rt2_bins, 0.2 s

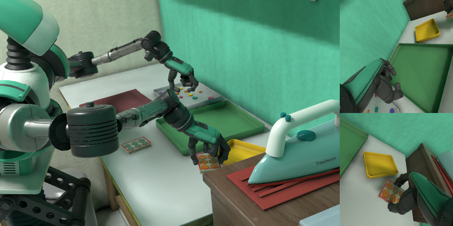R 549 -106 871, 0 0 -100, 100 -4 0, 55, tips 15 11 124, 23 81 125, 7 81 125, -10 43 56, -22 42 51. L 530 281 928, -1 1 -100, -95 32 1, 13, tips 17 -28 107, 17 -67 108, 6 -43 74, -10 -40 66, -21 -39 60. Base. Camera 421 -1155 1505, 3 91 -41, 99 -9 -11

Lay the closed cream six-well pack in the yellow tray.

0 146 142 128 128 127 100 148 128 128 128 128 128 128 128 128 128 128 128 128 128 128 128 128 128 128 128 128 128 222 128 128 128 128 128 128 128 128 128 128 128 128 128 128 128 128 128 128
